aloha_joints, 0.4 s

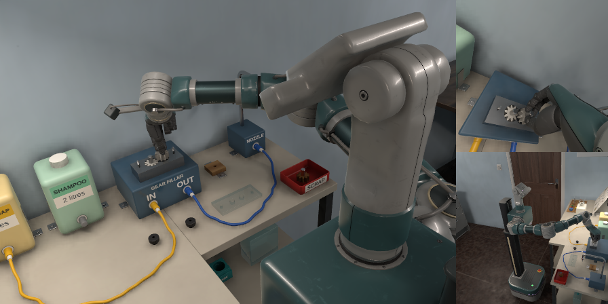R joints 103 13 -97 67 -113 81 -109, 702 -3 955, -1 -5 -100, 96 -27 0, 3, tips 15 37 124, 24 56 125, 6 54 125, -10 43 56, -22 42 51. Torso joints 569. Base. Camera -149 300 1491, 73 -43 -54, -55 -83 -7
[1.794, 0.227, -1.693, 1.164, -1.971, 1.405, -1.906, 0.03, 0.015, 0.037, 0.124, 0.024, 0.056, 0.125, 0.006, 0.054, 0.125, -0.010, 0.043, 0.056, -0.022, 0.042, 0.051, 0.569, 0.000, 0.000, 0.000]

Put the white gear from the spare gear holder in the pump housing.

[1.792, 0.221, -1.693, 1.159, -1.972, 1.405, -1.905, 0.00, 0.016, 0.044, 0.122, 0.022, 0.051, 0.123, 0.006, 0.052, 0.123, -0.011, 0.042, 0.056, -0.021, 0.042, 0.052, 0.569, 0.000, 0.000, 0.000]
